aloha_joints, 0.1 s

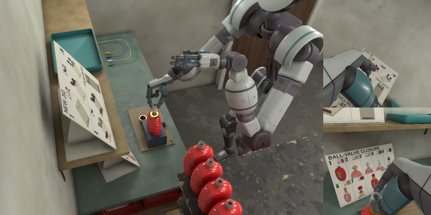R joints 53 12 -31 116 0 -103 81, 734 -27 1074, 33 38 -87, 76 -65 1, 7, tips 21 38 153, 25 75 155, 9 56 79. L joints 54 18 -21 141 5 -72 94, 633 24 1384, 61 -78 -14, -77 -54 -35, 119, tips 21 14 152, 30 -130 154, 6 -130 154. Torso joints 515. Base. Camera 1239 910 2188, -34 -59 -73, -88 48 3
[0.934, 0.308, -0.375, 2.460, 0.096, -1.264, 1.641, 1.00, 0.021, 0.014, 0.152, 0.030, -0.130, 0.154, 0.006, -0.130, 0.154, 0.927, 0.207, -0.543, 2.033, -0.002, -1.806, 1.415, 0.06, 0.021, 0.038, 0.153, 0.025, 0.075, 0.155, 0.009, 0.056, 0.079, 0.515, 0.000, 0.000, 0.000]

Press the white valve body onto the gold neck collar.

[0.934, 0.308, -0.375, 2.460, 0.096, -1.263, 1.641, 1.00, 0.021, 0.013, 0.152, 0.030, -0.130, 0.154, 0.006, -0.130, 0.154, 0.920, 0.205, -0.532, 2.023, 0.011, -1.800, 1.415, 0.00, 0.026, 0.061, 0.146, 0.028, 0.053, 0.146, 0.009, 0.056, 0.079, 0.514, 0.000, 0.000, 0.000]
